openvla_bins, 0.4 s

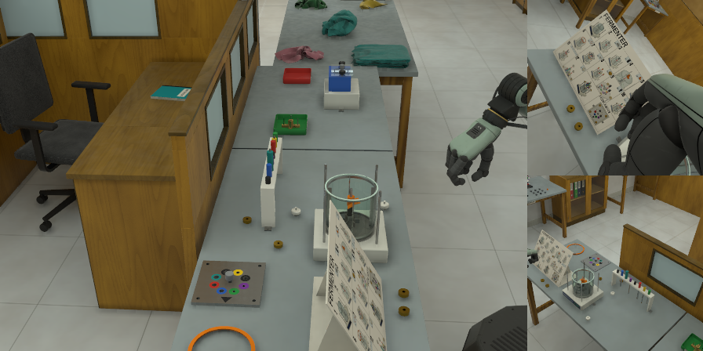R 526 18 1624, 2 83 55, -92 23 -31, 11, tips 22 35 129, 24 78 130, 8 53 90, -14 48 79. Base. Camera 1151, -3 -87 -49

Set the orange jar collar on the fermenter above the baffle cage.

128 128 128 128 128 128 26 128 128 128 128 128 128 128 128 128 128 128 128 204 127 122
